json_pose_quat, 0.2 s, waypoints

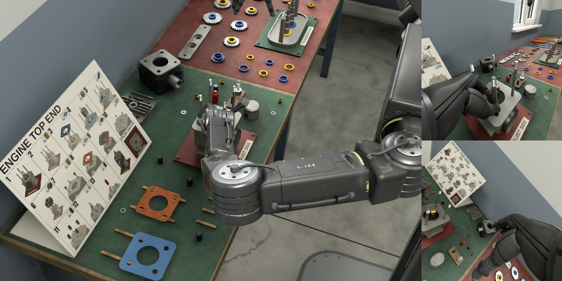R 515 -268 1143, 0 0 -100, 97 24 0, 81, tips 13 -10 103, 18 89 104, 3 90 105, -11 90 102, -24 88 86. L 506 -20 960, -25 -52 -82, -90 44 -1, 1, tips 12 -30 105, 13 -49 105, 5 -38 54, -8 -35 48, -18 -35 44. Base. Camera 170 928 1954, 25 -64 -73, -93 -37 1
{"right": {"position": [0.515, -0.268, 1.143], "rotation": [0.000, 0.614, 0.789, -0.001], "gripper": 0.081, "thumb": [0.013, -0.010, 0.103], "index": [0.018, 0.089, 0.104], "middle": [0.003, 0.090, 0.105], "ring": [-0.011, 0.090, 0.102], "little": [-0.024, 0.088, 0.086]}, "left": {"position": [0.506, -0.020, 0.960], "rotation": [0.256, 0.502, -0.810, 0.164], "gripper": 0.001, "thumb": [0.012, -0.030, 0.105], "index": [0.013, -0.049, 0.105], "middle": [0.005, -0.038, 0.054], "ring": [-0.008, -0.035, 0.048], "little": [-0.018, -0.035, 0.044]}, "base": [0.000, 0.000, 0.000]}

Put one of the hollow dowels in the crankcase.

{"right": {"position": [0.515, -0.267, 1.142]}, "left": {"position": [0.506, -0.020, 0.926], "rotation": [0.254, 0.504, -0.810, 0.161], "gripper": 0.000, "thumb": [0.013, -0.038, 0.102], "index": [0.014, -0.041, 0.102], "little": [-0.018, -0.034, 0.044]}}
